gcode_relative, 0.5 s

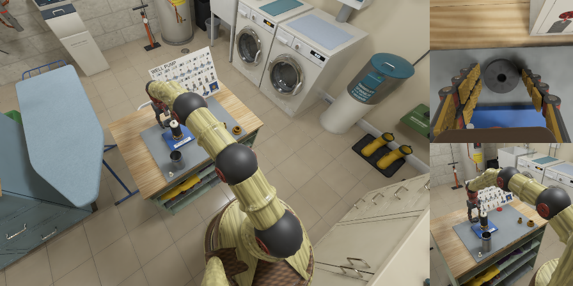R 753 354 835, 1 0 -100, 42 -91 0, 65. Camera 46 184 1732, 48 -10 -87, -19 -98 0

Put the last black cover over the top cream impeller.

G91 G1 X0.1 Y-0.3 Z-0.4 A0.0 B0.0 C0.0 S42.7
